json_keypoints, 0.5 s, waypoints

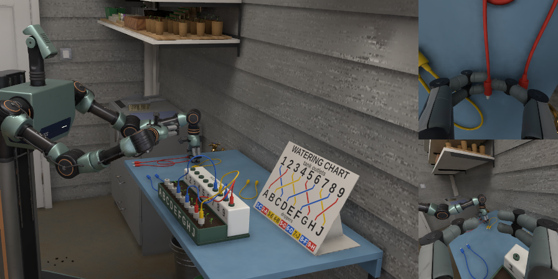R 648 -1 312, 1 100 0, 100 -1 0, 28, tips 0 -23 130, 12 22 131, -12 22 130. L 592 481 -2, 0 0 -100, -67 75 0, 6, tips 0 13 128, 12 -9 129, -12 -12 130. Base. Camera 1396 -1850 842, -28 92 -28, 95 30 2
{"right": {"points": [647.0, -121.0, 311.5, 624.1, -0.8, 311.8, 672.4, -1.3, 311.7], "thumb": [0.0, -23.5, 129.5], "index": [11.5, 22.1, 130.7], "middle": [-11.5, 21.8, 130.5]}, "left": {"points": [592.6, 480.4, 118.3, 583.8, 490.2, -1.7, 601.1, 470.9, -1.7], "thumb": [0.0, 12.5, 128.0], "index": [11.5, -9.2, 129.4], "middle": [-11.5, -11.9, 129.6]}, "base": [0.0, 0.0, 0.000]}

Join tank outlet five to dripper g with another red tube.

{"right": {"points": [647.0, -120.9, 311.5, 623.6, -0.6, 311.8, 672.9, -1.2, 311.7], "thumb": [0.0, -23.4, 129.5], "index": [11.5, 22.8, 130.6], "middle": [-11.5, 22.0, 130.1]}, "left": {"points": [595.9, 480.1, 149.8, 589.1, 487.7, 29.8, 602.4, 472.8, 29.8], "thumb": [0.0, 1.0, 120.7], "index": [11.5, 0.5, 124.1], "middle": [-11.5, -0.7, 124.2]}, "base": [0.0, 0.1, 0.001]}
